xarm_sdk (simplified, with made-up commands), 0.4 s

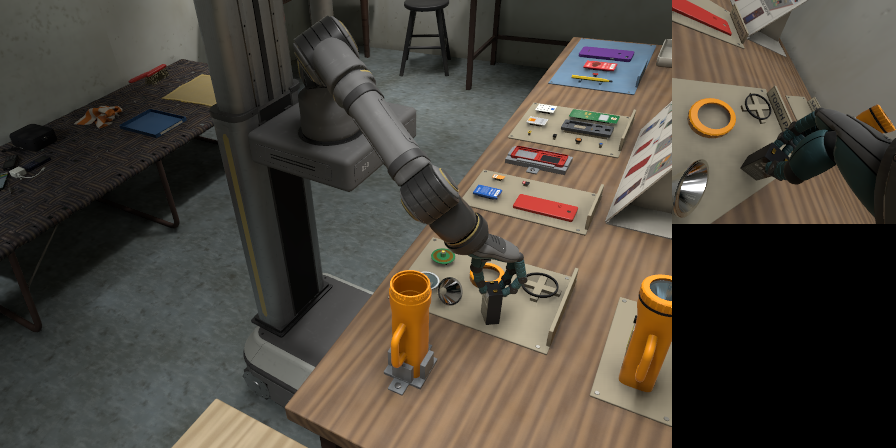R 552 -247 851, 0 0 -100, 82 58 0, 17, tips 12 22 105, 19 51 106, 3 52 105. Camera 766 -883 1460, -51 63 -59, 81 58 -8
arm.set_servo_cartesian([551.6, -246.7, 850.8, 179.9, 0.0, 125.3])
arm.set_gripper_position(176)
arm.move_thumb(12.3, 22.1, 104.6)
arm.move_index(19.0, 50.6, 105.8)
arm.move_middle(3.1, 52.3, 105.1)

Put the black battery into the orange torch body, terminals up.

arm.set_servo_cartesian([546.9, -259.7, 910.0, 179.9, 0.1, 121.1])
arm.set_gripper_position(22)
arm.move_thumb(15.0, 42.7, 97.9)
arm.move_index(17.0, 36.6, 100.8)
arm.move_middle(3.4, 46.6, 102.2)
